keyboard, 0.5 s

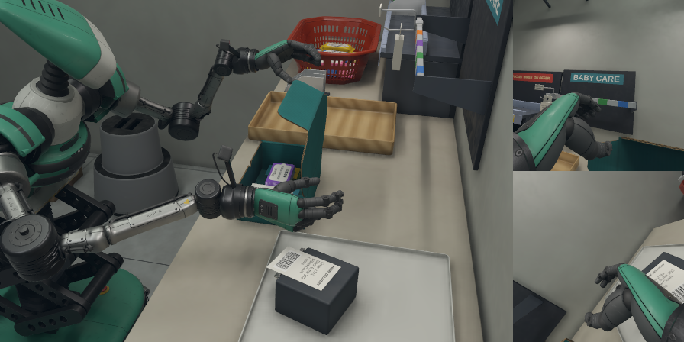R 130 561 905, 86 1 51, 51 -1 -86, 58, tips 15 10 125, 24 83 125, 6 83 125, -10 40 66, -21 39 60. L 120 466 1308, 71 38 -60, -66 66 -36, 59, tips 15 -10 124, 21 -86 126, 4 -83 125, -12 -84 122, -27 -86 110. Base. Camera 1521, 0 50 87, 100 0 0

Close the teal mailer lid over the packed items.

R> x1 L> d57 f15 w52 k19 e4 j9 x1 thumb 0 6 0 index 0 1 0 middle 0 -1 0
